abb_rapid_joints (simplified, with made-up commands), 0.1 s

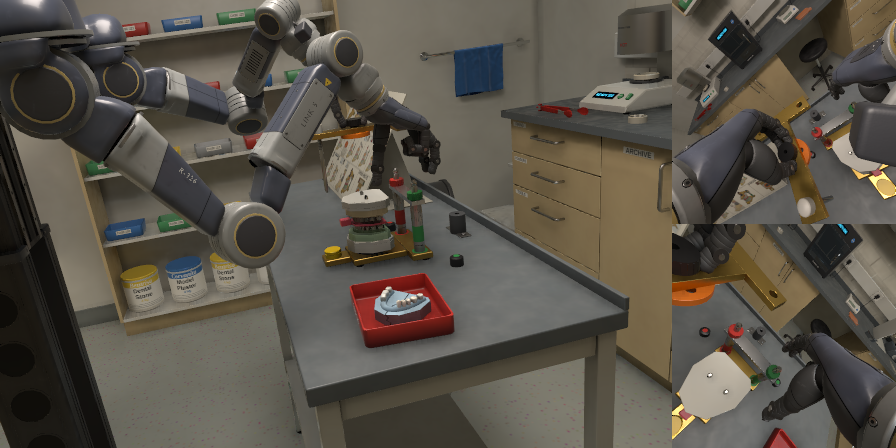R joints -7 45 -14 91 6 -98 9, 563 -51 168, -1 0 -100, 97 26 -1, 92, tips 15 -7 124, 24 100 126, 6 100 126, -10 40 63, -22 40 58. L joints 27 72 -56 103 42 -105 49, 523 107 250, 0 0 -100, -100 2 0, 23, tips 15 -25 125, 24 -64 125, 6 -64 125, -10 -43 56, -22 -42 51. Torso joints 643. Base. Camera 285 -940 393, 16 94 -31, 97 -21 -13
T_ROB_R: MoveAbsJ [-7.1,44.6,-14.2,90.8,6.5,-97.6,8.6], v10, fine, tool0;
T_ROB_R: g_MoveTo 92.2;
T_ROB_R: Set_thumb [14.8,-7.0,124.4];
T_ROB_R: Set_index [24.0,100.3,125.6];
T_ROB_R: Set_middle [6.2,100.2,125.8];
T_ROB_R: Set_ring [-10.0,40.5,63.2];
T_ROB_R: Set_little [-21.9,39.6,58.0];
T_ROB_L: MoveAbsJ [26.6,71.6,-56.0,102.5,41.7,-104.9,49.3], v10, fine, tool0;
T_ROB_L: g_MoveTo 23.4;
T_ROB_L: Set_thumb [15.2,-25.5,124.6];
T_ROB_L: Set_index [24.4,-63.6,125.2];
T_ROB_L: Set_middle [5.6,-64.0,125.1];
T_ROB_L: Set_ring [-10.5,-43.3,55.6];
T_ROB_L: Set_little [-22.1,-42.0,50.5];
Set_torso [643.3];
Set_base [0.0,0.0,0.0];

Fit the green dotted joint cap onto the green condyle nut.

T_ROB_R: MoveAbsJ [-1.8,44.7,-12.3,84.3,14.6,-90.9,-4.7], v300, fine, tool0;
T_ROB_R: g_MoveTo 91.8;
T_ROB_R: Set_thumb [14.9,-6.4,124.5];
T_ROB_R: Set_index [23.9,100.2,125.6];
T_ROB_R: Set_middle [6.1,100.1,125.7];
T_ROB_R: Set_ring [-10.0,40.5,64.5];
T_ROB_R: Set_little [-20.9,39.6,59.0];
T_ROB_L: MoveAbsJ [19.9,70.1,-59.5,102.1,37.7,-105.1,55.7], v300, fine, tool0;
T_ROB_L: g_MoveTo 8.7;
T_ROB_L: Set_thumb [16.9,-44.5,119.6];
T_ROB_L: Set_index [22.5,-53.0,121.6];
T_ROB_L: Set_middle [5.4,-56.1,122.0];
T_ROB_L: Set_ring [-10.7,-43.6,55.4];
T_ROB_L: Set_little [-21.4,-41.2,51.1];
Set_torso [644.5];
Set_base [-0.1,-0.1,0.0];
